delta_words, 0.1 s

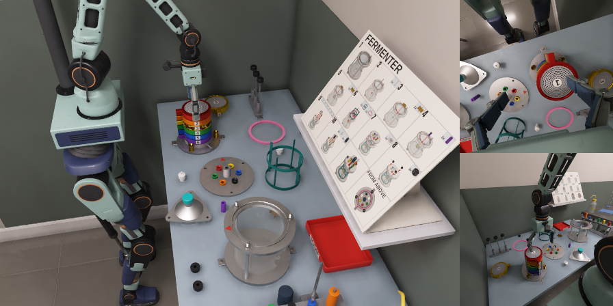R -132 867 1214, 0 100 -1, -18 1 98, 134. Base. Camera 1065, 0 67 75, 100 0 0

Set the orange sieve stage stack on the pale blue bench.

R right 3 away 43 tipaway 1 B500500500
